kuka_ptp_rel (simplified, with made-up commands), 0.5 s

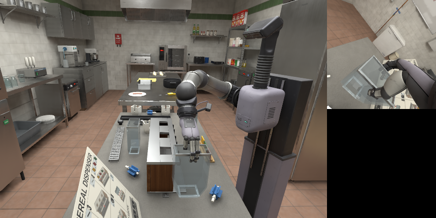R joints 114 -3 71 56 -47 -53 -21, 542 197 239, 0 -1 -100, 33 94 -1, 52, tips 12 7 105, 19 71 105, 5 71 105, -9 36 47. Torso joints 735. Base. Camera 823 628 563, -36 -87 -33, -92 38 2

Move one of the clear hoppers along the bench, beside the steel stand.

PTP_REL {A1 -2.26, A2 0.17, A3 -2.84, A4 2.43, A5 -0.70, A6 4.80, A7 0.37}
GRIP(36.8)
